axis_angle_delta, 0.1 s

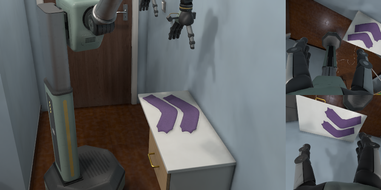R 382 -495 1283, 0 0 -100, 0 100 0, 126, tips 0 -75 145, 23 74 147, 0 74 147, -23 74 147. L 487 -10 1296, 0 0 -100, 0 -100 0, 126, tips 0 76 145, 23 -74 147, 0 -74 147, -23 -74 147. Base. Camera -515 -1652 1805, 44 75 -50, 87 -50 3

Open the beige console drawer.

right position: -0.2 -0.6 -0.1; rotation: 0.88 -0.48 0.00 0.3
left position: -0.2 -0.5 0.1; rotation: 0.94 -0.33 -0.02 0.3
base: -1.6 -4.4 -4.7
